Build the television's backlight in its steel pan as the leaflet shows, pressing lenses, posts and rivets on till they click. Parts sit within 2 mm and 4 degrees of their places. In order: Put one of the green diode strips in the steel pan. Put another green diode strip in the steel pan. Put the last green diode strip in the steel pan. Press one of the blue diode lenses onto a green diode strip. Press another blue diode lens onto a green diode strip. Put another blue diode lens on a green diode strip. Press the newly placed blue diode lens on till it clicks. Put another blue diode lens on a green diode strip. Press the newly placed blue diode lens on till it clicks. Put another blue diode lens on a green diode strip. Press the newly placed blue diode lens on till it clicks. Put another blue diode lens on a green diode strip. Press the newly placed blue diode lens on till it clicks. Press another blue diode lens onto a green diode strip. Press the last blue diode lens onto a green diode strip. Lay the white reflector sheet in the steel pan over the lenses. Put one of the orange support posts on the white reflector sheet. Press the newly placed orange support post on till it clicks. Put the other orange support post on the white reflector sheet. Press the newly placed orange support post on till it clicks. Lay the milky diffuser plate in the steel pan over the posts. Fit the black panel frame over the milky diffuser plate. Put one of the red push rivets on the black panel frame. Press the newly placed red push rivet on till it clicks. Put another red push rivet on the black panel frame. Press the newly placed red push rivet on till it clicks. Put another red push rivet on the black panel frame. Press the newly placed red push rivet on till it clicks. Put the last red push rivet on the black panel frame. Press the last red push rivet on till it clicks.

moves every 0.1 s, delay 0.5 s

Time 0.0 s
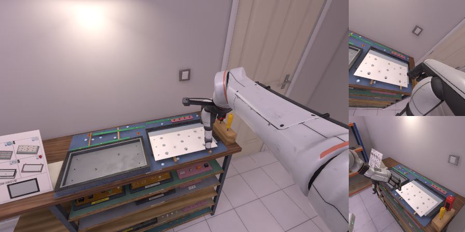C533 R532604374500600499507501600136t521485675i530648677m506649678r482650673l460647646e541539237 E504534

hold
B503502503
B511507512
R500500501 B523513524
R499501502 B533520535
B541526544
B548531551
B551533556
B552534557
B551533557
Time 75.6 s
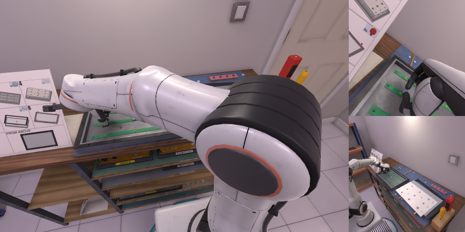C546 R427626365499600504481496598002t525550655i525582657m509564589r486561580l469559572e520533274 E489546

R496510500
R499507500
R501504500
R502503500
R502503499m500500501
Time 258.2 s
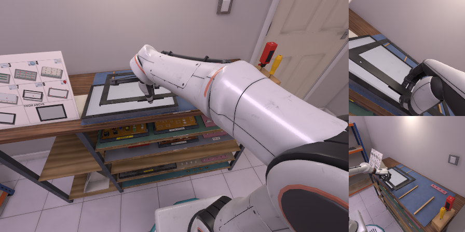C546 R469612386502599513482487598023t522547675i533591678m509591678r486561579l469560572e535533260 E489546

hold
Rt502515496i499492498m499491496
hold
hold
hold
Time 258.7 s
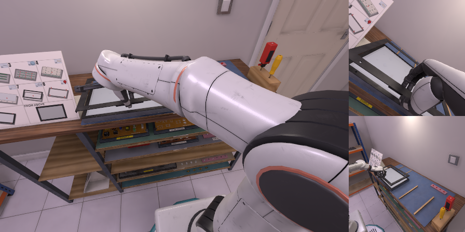C546 R449612379502599514479487597023t522547675i533591678m509591678r486561579l469560572e532532267 E489546

R502499501
R503499501
hold
hold
hold
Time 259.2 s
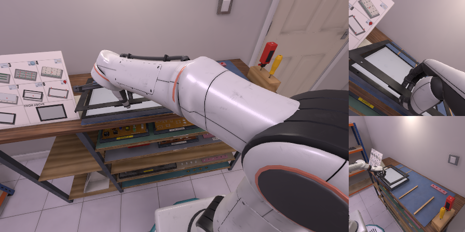C546 R448612379501599513479487597023t523547675i533591678m509591677r486561579l469560572e531532267 E489546

R501506500499498501500t501513497
R502513501499497502500t501512497i499492498m500492497
R502514501498498501500t501511497i499493498m500493497
R501511500497499500500
R501510501497500500500
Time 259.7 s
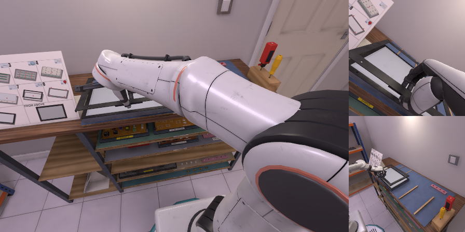C546 R449612379501599513479487597023t523547675i533591678m509591677r486561579l469560572e531532267 E489546

R502509501497501501500i499494498
R503505500m499494497
R504501500499502501500
R504500500500503501500t500511497
R503500500500503502500
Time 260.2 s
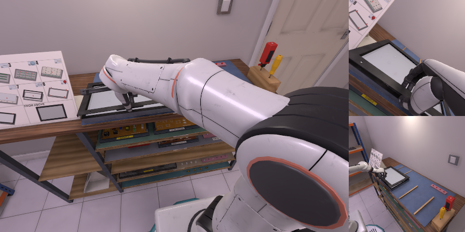C546 R449618380500600509476492597023t523547676i533591678m509591677r486561579l469560572e530532268 E489546

R502499499
R502499497
R502500496
R501500496
R501499496
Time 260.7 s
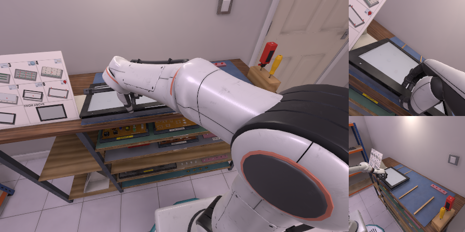C546 R450621380498600506480494598023t523547676i533591678m509591677r486561579l469560572e529532269 E489546

R501499497
hold
Rt501507498i499495499m500494498
Rt500502500i500498500m500498500
Rt500499500i500501500m500501500
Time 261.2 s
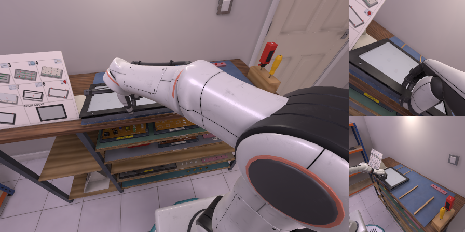C546 R450621378497600506481494598023t522547676i533591678m509591677r486561579l469560572e530532268 E489546

Rt500499500i500501500m500501500
Rt500498500i500502500m500502500
Rt500497500i500502500
Rt500496500i500504499m500504499
Rt500494500i500502499m500503499r500499502l500499502
Rt500494500i500501500m500501500r501495505l501496504
Rt500495501r500497509l500498506
Rt500495501i500502501m500501501r500499505l502497506
